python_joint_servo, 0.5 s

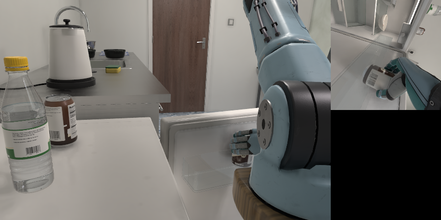R joints 106 59 -35 130 -87 -100 -74, 102 -486 746, 17 -89 -43, 98 18 2, 59, tips 15 6 125, 21 80 125, 4 80 125, -12 78 122, -27 76 109. Torso joints 525. Camera 498 219 1100, -18 -94 -28, -98 18 1
arm.servo_j([1.844, 1.023, -0.604, 2.264, -1.510, -1.738, -1.299])
arm.gripper.move(0.059)
arm.move_thumb(0.015, 0.006, 0.125)
arm.move_index(0.021, 0.080, 0.125)
arm.move_middle(0.004, 0.080, 0.125)
arm.move_ring(-0.012, 0.078, 0.122)
arm.move_little(-0.027, 0.076, 0.109)
torso.move(0.525)

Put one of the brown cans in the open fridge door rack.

arm.servo_j([1.860, 1.084, -0.577, 2.239, -1.484, -1.739, -1.333])
arm.gripper.move(0.044)
arm.move_thumb(0.012, 0.046, 0.117)
arm.move_index(0.020, 0.059, 0.121)
arm.move_middle(0.005, 0.067, 0.123)
arm.move_ring(-0.012, 0.073, 0.121)
arm.move_little(-0.028, 0.074, 0.109)
